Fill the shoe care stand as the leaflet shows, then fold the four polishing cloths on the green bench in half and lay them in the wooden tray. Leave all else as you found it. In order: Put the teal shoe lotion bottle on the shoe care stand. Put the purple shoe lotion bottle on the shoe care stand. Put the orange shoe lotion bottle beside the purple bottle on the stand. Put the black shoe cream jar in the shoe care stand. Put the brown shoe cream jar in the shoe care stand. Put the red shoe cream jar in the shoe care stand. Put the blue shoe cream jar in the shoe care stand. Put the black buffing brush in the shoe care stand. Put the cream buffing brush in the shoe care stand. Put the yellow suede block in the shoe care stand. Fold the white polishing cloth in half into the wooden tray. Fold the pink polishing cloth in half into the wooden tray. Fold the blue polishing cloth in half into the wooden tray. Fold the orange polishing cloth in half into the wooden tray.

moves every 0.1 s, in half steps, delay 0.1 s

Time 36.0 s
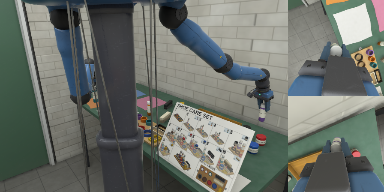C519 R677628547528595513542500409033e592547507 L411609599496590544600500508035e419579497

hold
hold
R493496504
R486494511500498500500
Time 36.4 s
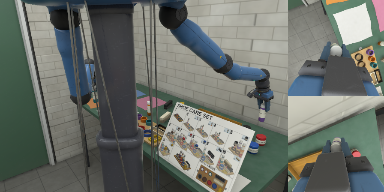C519 R678628547528595513542500409033e592548507 L411609599496590544600500508035e418579497

R474494523500494500500
R463492535500490500500
R451490550500486500500
R440488559500486500500
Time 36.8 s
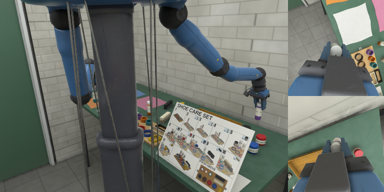C519 R671626554527595515547500412033e585554509 L411608599496590544600500508035e418579497

R434486565500484500500
R430486565500482500500
R430486565500482500500
R429486563500484500500
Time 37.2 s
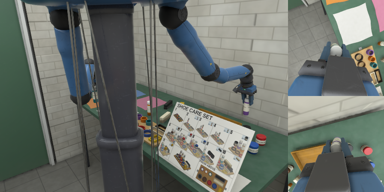C519 R656623568525595518558500419033e575560512 L411609599496590544600500508035e418579497

R426486563500484500500
R424488559500482500500
R423488558500482500500
R421490554501482502500
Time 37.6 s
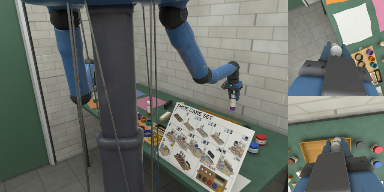C519 R640621582523595520568499427033e567563515 L411609599496590544600500508035e418579497

R420488553501482502500
R418490549500482500500
R417490548502480499500
R414490544501480502500
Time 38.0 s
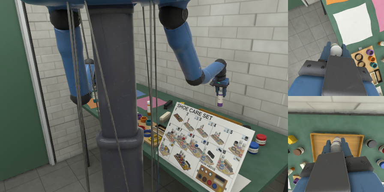C519 R622619593520595524578499437033e559566517 L411609599496590544600500508035e418579497

R413490543501480502500
R411490542500482500500
R410494537500482500500
R411492535500480500500
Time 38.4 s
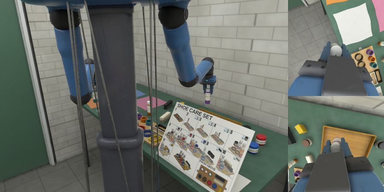C519 R603617603516595527586499449033e551568519 L411609599496590544600500508035e418579497

R408492530500480500500
R404494525501480502500
R405496522501480502500
R405496517500480500500
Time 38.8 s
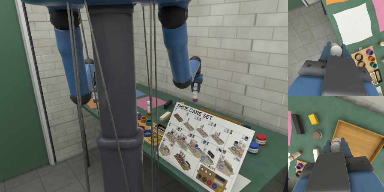C519 R582616609512595529593500463033e544570519 L411609599496590544600500508035e418579497

R403498511500480500500
R404498506500480500500
R404498501499480503500
R402500498499480503500
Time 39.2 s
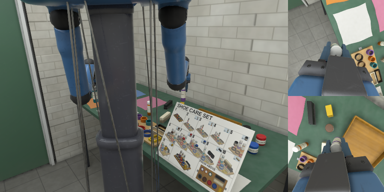C519 R561615612508595530597499477033e537572517 L411609599496590544600500508035e418579497

R402502495500480500500
R404502490500480500500
R403502488500480500500
R403504488500480500500
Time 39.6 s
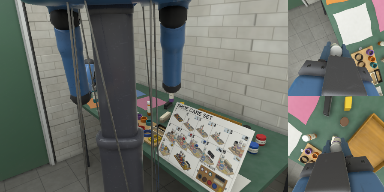C519 R542616611504595531600499490033e531573514 L411609599496590544600500508035e418579497

R404506487501480502500
R404506487499480503500
R405508484498478501500
R406510481500478500500
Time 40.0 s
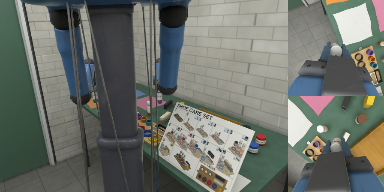C519 R518617608498595531600500508033e524575511 L411609599496590544600500508035e418579497

R405510480501480502500
R406510479499480503500
R413512479498480501500
R424514484500480500500
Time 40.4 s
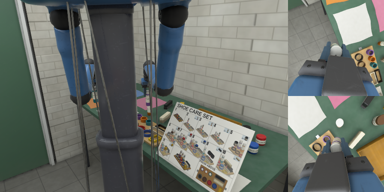C519 R499620604493595530598500521033e521575509 L411609599496590544600500508035e418579497

R442518487501484502500
R460524489501490502500
R477532493
R489534497
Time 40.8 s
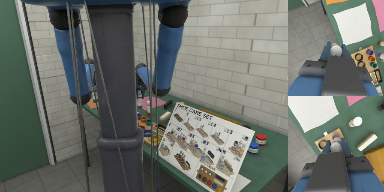C519 R485625601490595529594500533033e517575508 L411609599496590544600500508035e418579497

R494536499
R499536498
R502528499
R502520499
